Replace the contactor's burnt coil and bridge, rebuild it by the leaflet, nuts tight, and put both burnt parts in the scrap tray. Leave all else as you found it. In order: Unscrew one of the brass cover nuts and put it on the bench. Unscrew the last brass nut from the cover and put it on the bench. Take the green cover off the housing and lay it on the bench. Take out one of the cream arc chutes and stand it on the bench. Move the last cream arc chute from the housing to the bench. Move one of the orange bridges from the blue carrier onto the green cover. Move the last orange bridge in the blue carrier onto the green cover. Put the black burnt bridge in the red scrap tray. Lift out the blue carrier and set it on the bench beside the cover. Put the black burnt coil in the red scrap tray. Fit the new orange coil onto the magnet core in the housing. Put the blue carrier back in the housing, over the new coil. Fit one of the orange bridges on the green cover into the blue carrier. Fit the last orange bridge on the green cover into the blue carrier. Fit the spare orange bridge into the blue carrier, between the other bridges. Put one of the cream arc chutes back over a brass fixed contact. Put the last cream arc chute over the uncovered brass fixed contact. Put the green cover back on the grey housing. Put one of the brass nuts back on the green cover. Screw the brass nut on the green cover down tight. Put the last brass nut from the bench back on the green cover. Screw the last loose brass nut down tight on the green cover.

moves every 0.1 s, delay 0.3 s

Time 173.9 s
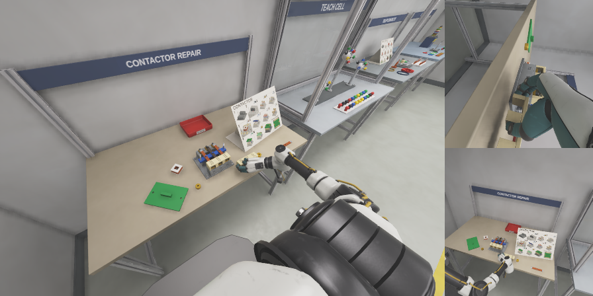C546 R529671379455558568414491450049t515515624i523578625m506580625r490543556l478541551e587606291 E468546

R499504499504498501500
R499505499
R499504499
R499501499
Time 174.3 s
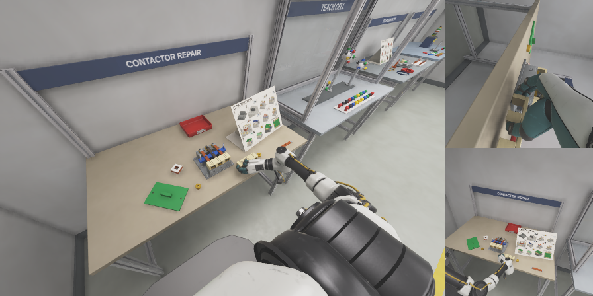C546 R529672379453553570415493448049t515515624i523578625m506580625r490543556l478541551e586607291 E468546

hold
hold
R499499499t499510499i500496500m500495500
Rt500499500i500499500m500499500
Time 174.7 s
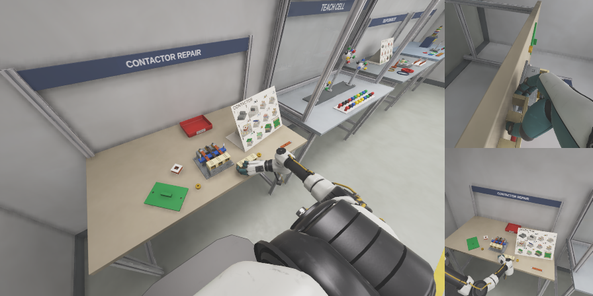C546 R529674379452552570415493447049t515515624i523578625m506580625r490543556l478541551e584609291 E468546

Rt500498500i500502500m500502500
Rt500496500i500504500m500504500
Rt500494500i500507500m500507500r500499502l500499501
Rm500504500r500498506l501497503
